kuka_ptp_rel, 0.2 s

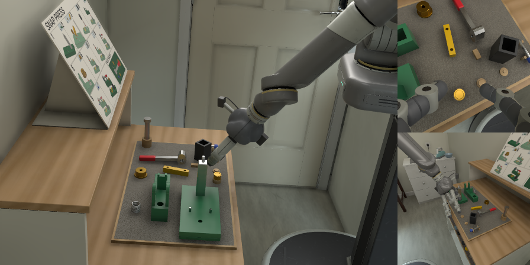R joints -88 54 -45 123 17 10 146, 483 261 861, 49 -21 -85, -32 -94 5, 45, tips 0 -35 176, 30 124 157, 0 33 178, -30 124 157. Torso joints 811. Camera 389 1464 1546, 11 -88 -46, -98 -17 7

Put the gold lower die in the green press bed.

PTP_REL {A1 0.06, A2 0.91, A3 0.67, A4 -0.21, A5 0.71, A6 -0.59, A7 0.44}
GRIP(35.5)
SET_thumb({thumb_x 0.0, thumb_y 2.5, thumb_z 0.0})
SET_middle({middle_x 0.0, middle_y -3.7, middle_z -0.1})
